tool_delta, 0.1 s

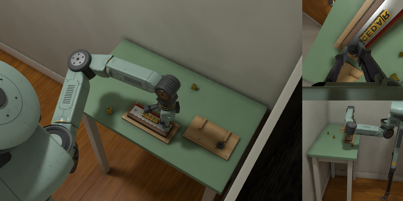R 40 1141 663, 0 100 0, -12 0 99, 25. Base. Camera 1195, -1 83 56, 100 2 0

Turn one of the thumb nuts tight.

R500500500500500522515 B500500500
